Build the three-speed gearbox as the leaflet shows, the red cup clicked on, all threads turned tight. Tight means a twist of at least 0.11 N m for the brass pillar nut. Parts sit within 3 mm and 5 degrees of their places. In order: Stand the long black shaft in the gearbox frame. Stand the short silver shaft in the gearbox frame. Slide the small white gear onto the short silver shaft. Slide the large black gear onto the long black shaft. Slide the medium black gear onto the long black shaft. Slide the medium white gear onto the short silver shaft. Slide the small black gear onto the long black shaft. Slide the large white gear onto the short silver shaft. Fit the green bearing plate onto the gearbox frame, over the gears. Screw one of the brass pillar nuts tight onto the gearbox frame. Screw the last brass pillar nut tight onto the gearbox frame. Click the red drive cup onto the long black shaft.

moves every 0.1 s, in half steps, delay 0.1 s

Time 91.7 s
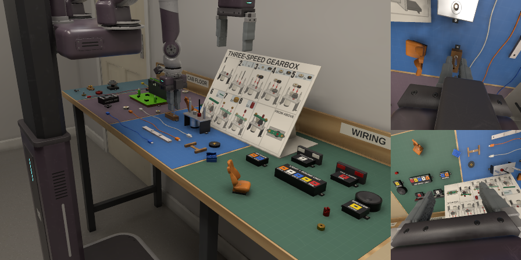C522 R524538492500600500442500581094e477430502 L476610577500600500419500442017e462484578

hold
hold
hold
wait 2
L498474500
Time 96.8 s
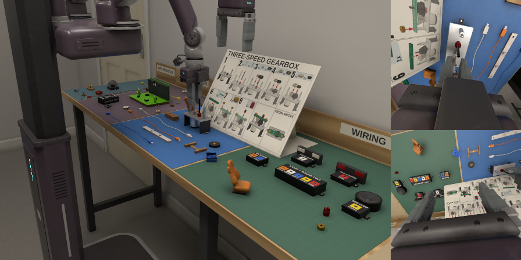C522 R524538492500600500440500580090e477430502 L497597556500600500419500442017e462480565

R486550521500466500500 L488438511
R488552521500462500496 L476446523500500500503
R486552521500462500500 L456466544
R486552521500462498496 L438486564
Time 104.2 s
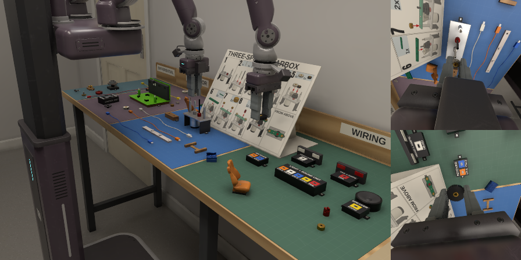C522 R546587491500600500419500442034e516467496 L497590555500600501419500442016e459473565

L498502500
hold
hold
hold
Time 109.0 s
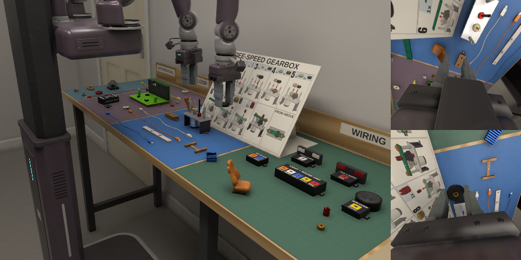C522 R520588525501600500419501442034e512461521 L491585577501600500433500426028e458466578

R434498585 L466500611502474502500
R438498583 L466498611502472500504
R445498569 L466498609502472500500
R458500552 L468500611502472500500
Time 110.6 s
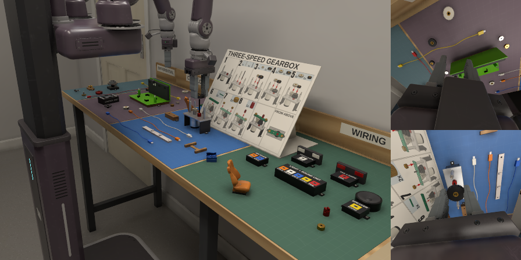C522 R502588548500600500419500442034e500461546 L464585670500600499506499400040e438470638

L473526594502474500500
L478552572502476502500
L488580541502476502500
L496598519502474500503
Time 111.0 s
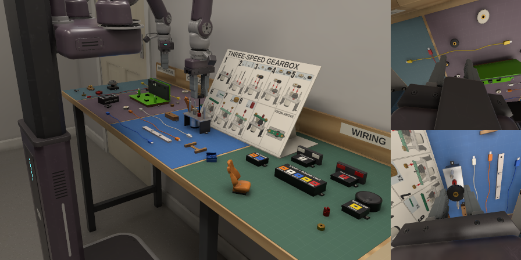C522 R502588548500600500419500442034e500461546 L459593688500600499525499403040e433482648

L499590504502482500500
L500568498502492500500
L499538496
hold
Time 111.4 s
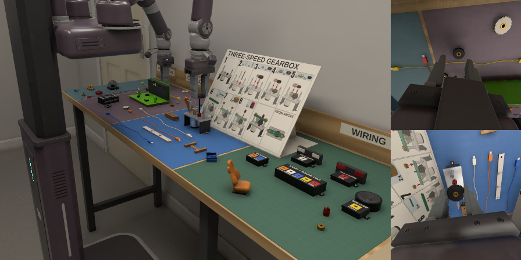C522 R502588548500600500419500442034e500461546 L459610689500600499535499406043e433500650

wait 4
L500498498
hold
R499498496 L501498496
hold
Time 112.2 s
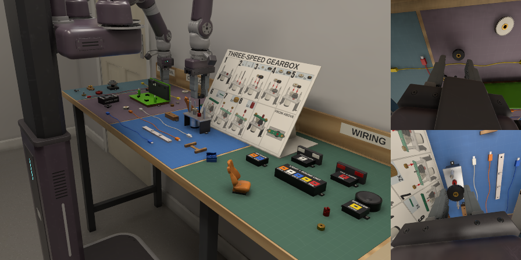C522 R502588548500600500419500442034e500461546 L459611689500600500535500406043e433501650

hold
hold
R498500500
R498500502
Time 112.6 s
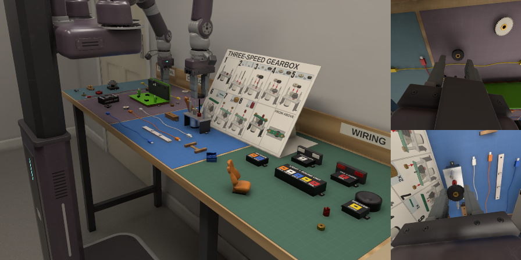C522 R502588548500600500419500442034e500461546 L459611689500600500535500406043e433501650

R499502504
R501502506
R501502504
R498502502
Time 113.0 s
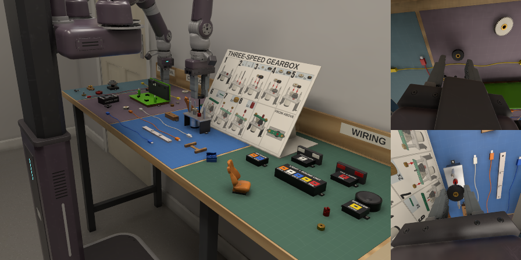C522 R503588549500600500419500442034e499462547 L459611689500600500535500406043e433501650

R498504500
R500508498
R500510498
R500510498
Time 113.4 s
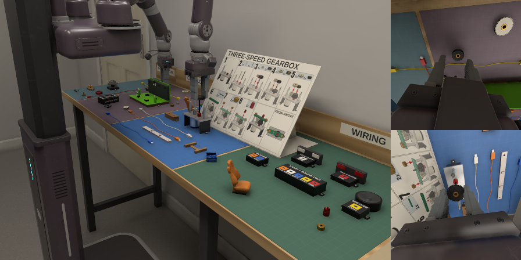C522 R502590550500600500419500442034e500463548 L459611689500600500535500406043e433501650

R499508496
R499508496
R498510498
R498510498
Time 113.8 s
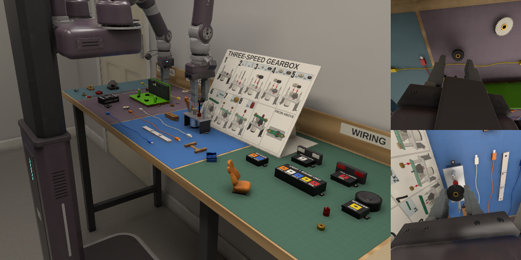C522 R502592550500600500419500442034e501465548 L459611689500600500535500406043e433501650

R500508498
R500508498
R500510498
R500510498
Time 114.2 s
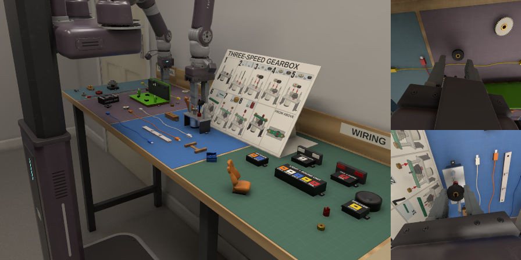C522 R502595550500600500419500442034e502467549 L459611689500600500535500406043e433501650

R500510498
R498510498
R498508498
R500508498
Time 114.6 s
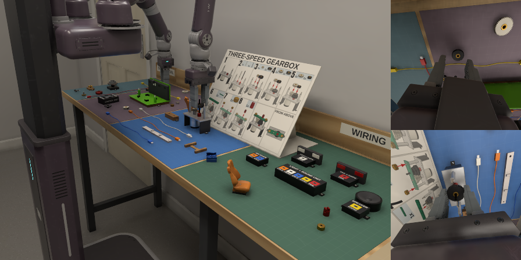C522 R502597550500600500419500442034e502470549 L459611689500600500535500406043e433501650

R500510498
R499510496
R499510496
R500508498
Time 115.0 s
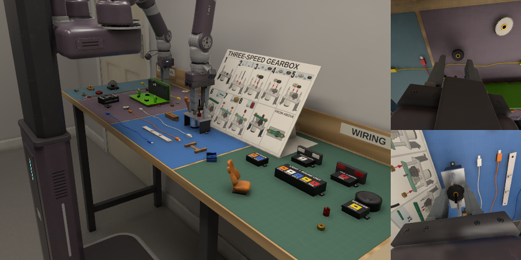C522 R503599550500600500419500442034e503472550 L459611689500600500535500406043e433501650

R498508498
R498510498
R500510498
R500510498
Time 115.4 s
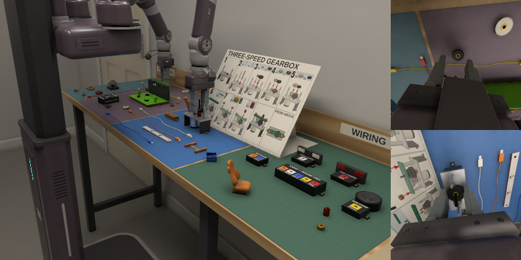C522 R502602550500600500419500442034e504475550 L459611689500600500535500406043e433501650

R500506498
hold
R500498498
hold
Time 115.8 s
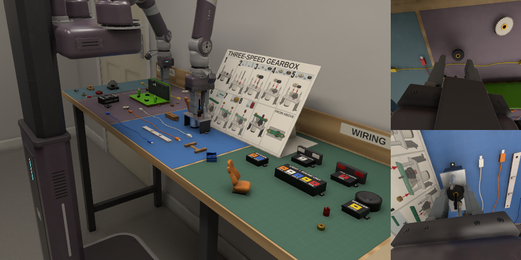C522 R503603550500600500419500442034e504476551 L459611689500600500535500406043e433501650

hold
hold
hold
hold
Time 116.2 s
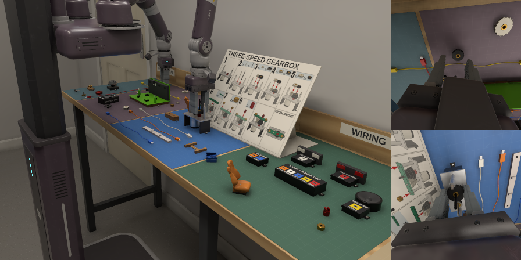C522 R503603550500600500419500442034e504476551 L459611689500600500535500406043e433501650

L503516495
L505534493
L505540493
L503534495502500500500
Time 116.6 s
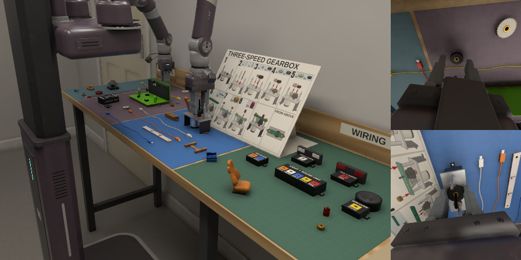C522 R503603550500600500419500442034e504476551 L460616688500600499535499406043e433505650

L499520496
R497500496
hold
R499498496500500500510 L500498498500500500479
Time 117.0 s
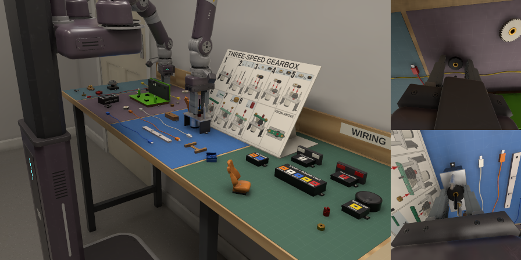C522 R503603550500600500419501442034e504476551 L460620688500600500535500406043e434510649

R499498496498500500509 L500498498
hold
hold
hold
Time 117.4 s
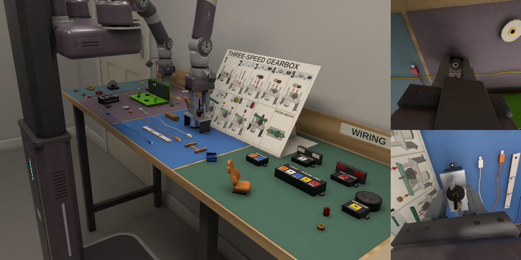C522 R503603549500600500419500442043e504476551 L460620688500600500535500406027e434511649

hold
R498494498 L500492498
R498472498 L500468498
R500446498 L497440496
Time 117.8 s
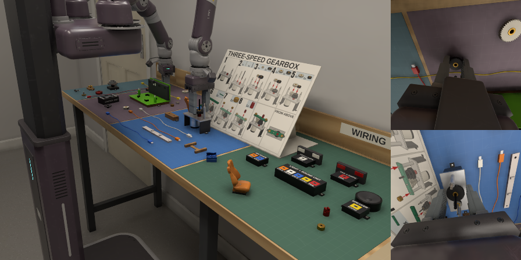C522 R502602549500600499419500442043e504475551 L460619688500600500535500406027e434510649

R501426496500502500500 L497412496500502500500
R504422489500504500497 L498396492500506500500
R518440470500506500500 L503392477498514500500
R534468450500508502500 L509404457498522500500
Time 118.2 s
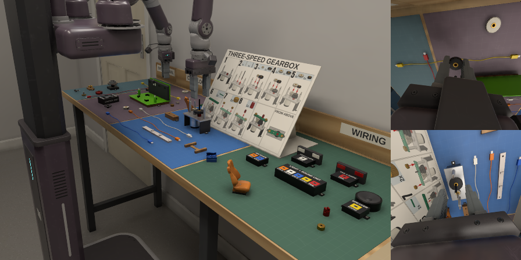C522 R503587548501600500418500443040e499461547 L460600687501600501532501405027e434493649

R551488430500510502500 L520432430498526502500
R560498418500510500496 L527462404498528502500
R561502412500510500500 L530482391498530500500
R563500409500512500500 L530492388498530500500
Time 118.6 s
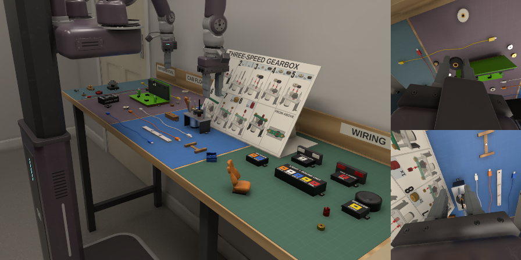C522 R515584533500600500414500449036e505458532 L465588672500600501513501401027e437475641

R561498412500512500500 L530498388500528500500
R565498411500512498496 L529500386500530500500
R563500411500512498500 L528500388498530500500
R565498411500512498500 L530500388498530500500
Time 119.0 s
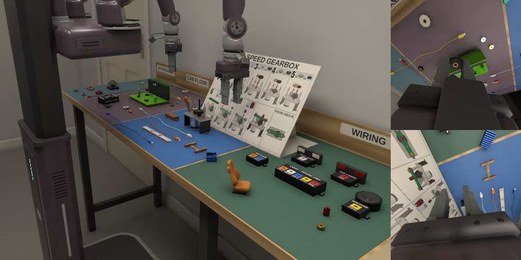C522 R528584514500600500410500457032e511459515 L472588648500600501491501400027e444469629

R564498413500512500500 L530500390498528498500
R562500414498510500500 L530500388498528498500
R550500426498508498500 L530500388498530500500
R538498445498504498497 L528500390498530500500
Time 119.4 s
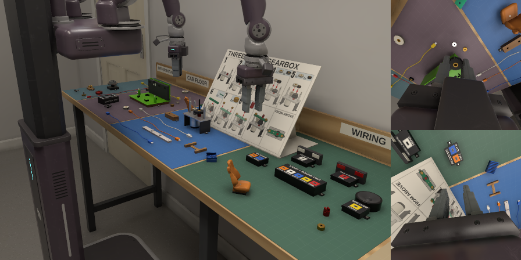C522 R542584496499600501407500464032e514463501 L479588625500600501471501404027e450467614

R519498472 L528500390498530500500
R504498491 L528500390498528498500
L528500390498528498500
L530500388498530500500
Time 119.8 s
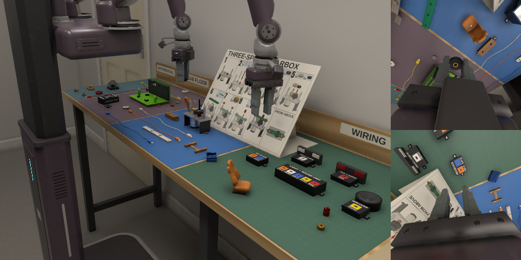C522 R546584490500600500406500465029e514465496 L485588602500600501451501413027e456467598

L530498388498530500500
R498498500 L530498388498528498500
L529500386498530500500
L528500388498530500500
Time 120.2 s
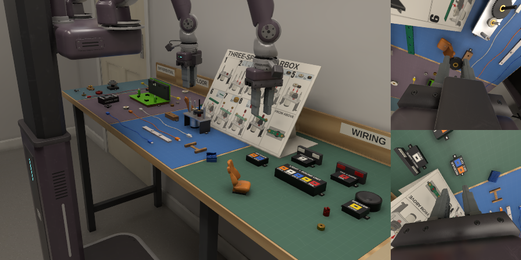C522 R546584491500600500406500465029e514465496 L492588578500600501434501425027e458468582

L528500390498530498500
L527500394498526498500
L522502412498518500500
L515506434498510500500
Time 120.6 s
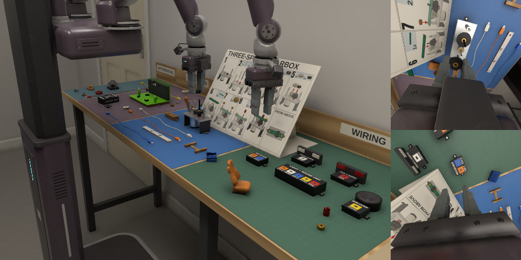C522 R546584491500600500406500465029e514465497 L499588556500600501420500439027e459473568

L507504464
hold
L498498498
hold
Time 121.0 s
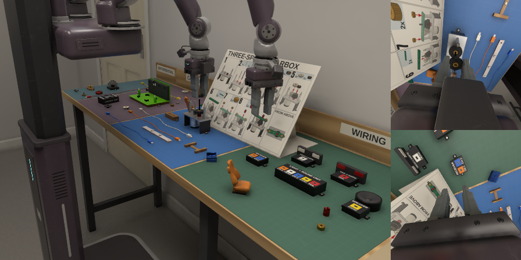C522 R546584491500600500406500465029e514465497 L501589550500600500419500442027e459476563

hold
hold
hold
L496498503
R496496503
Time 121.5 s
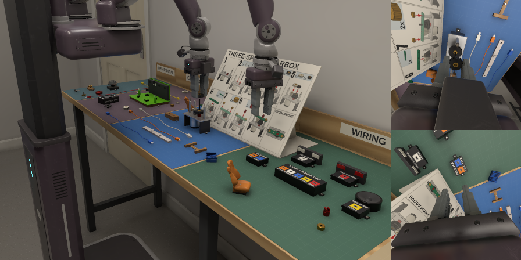C522 R546584491500600500406500465029e514465497 L501589549500600500419500442027e459476563

L496498501
R496498501
hold
L498500500
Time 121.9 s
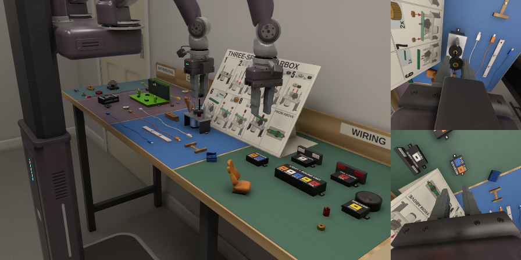C522 R546584491500600500406500465029e514465497 L501589550500600500419500442027e459476563

L498506502
L498508502
L498510502
L496510501
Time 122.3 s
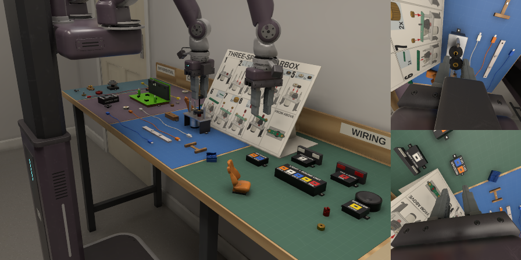C522 R546584491500600500406500465029e514465497 L501590550500600500419500442027e460477563

L496508501
L496508501
L498508500
L498508500
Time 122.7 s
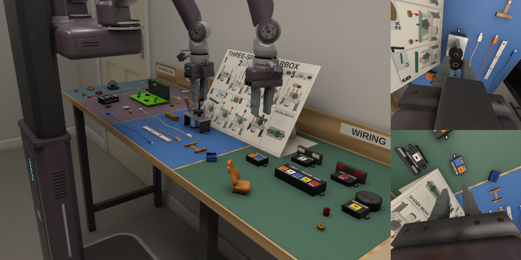C522 R546584491500600500406500465029e514465497 L501593550500600500419500442027e460479563

L498508500
L496510501
L496510501
L498508500
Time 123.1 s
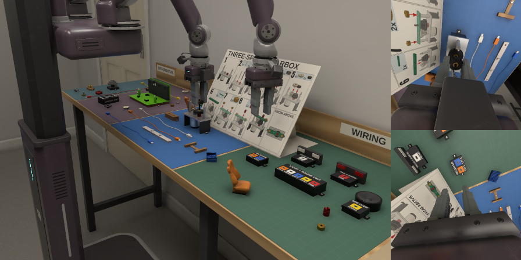C522 R546584491500600500406500465029e514465497 L501595550500600500419500442027e461481563

L498508500
L498508500
L496510501
L498508500
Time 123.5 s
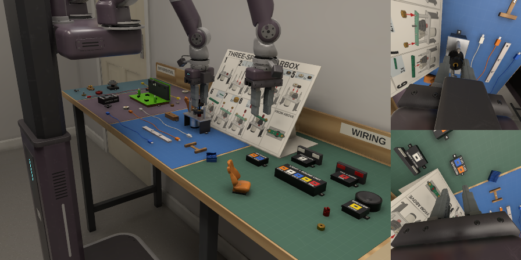C522 R546584491500600500406500465029e514465497 L501598550500600500419500442027e461483562

L498508500
L496508501
L496510501
L496510501
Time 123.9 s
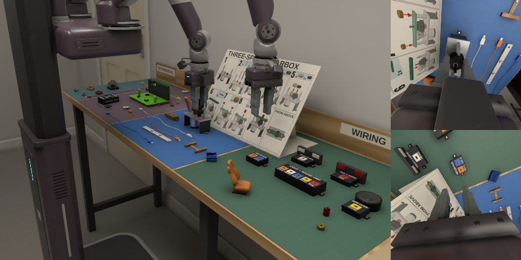C522 R546584491500600500406500465029e514465497 L501600550500600500419500442027e461485562

L498508500
L498506500
hold
L496502501
hold
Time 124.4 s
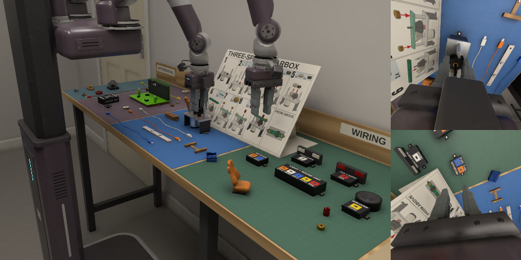C522 R546584491500600500406500465029e514465497 L501601550500600500419500442027e462487562

hold
L498498500
hold
hold
hold
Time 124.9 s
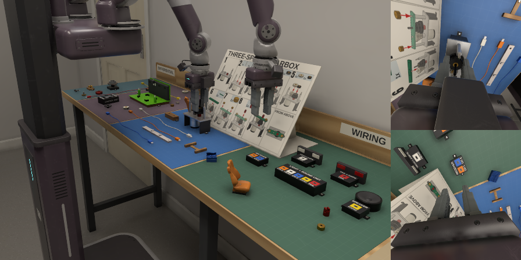C522 R546584491500600500406500465029e514465497 L501601550500600500419500442027e462487562

L496498501500500500510
L496498501500500500509
hold
hold
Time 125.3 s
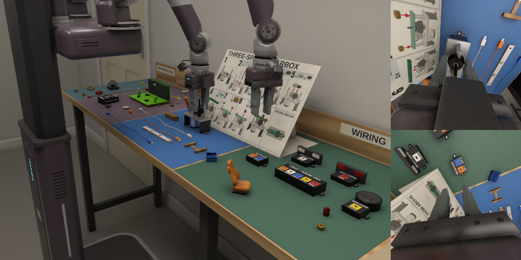C522 R546584491500600500406500465029e514465497 L501601550500600500419500442036e462487562

L498494500
L496474501
L494450501
L493432504
L486426509
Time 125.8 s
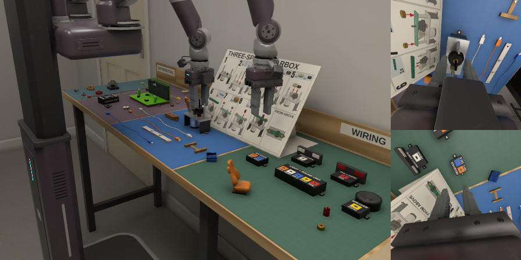C522 R546584491500600500406500465029e514465497 L501596550500600500419500442036e461482562

L466444525
L443472542
L426490556
L415498565502500500500
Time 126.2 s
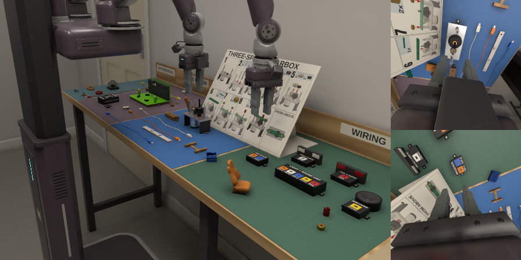C522 R546584491500600500406500465029e514465497 L494585555500600500419500442036e457469566

L412500567
L412500565
L410500568
L412500567
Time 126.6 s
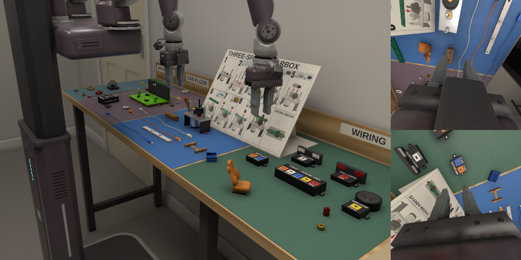C522 R546584491500600500406500465029e514465497 L476585568501600500419501442036e452462573

L410500570
L412500567
Re498502500 L414500567e491492555
L412500569
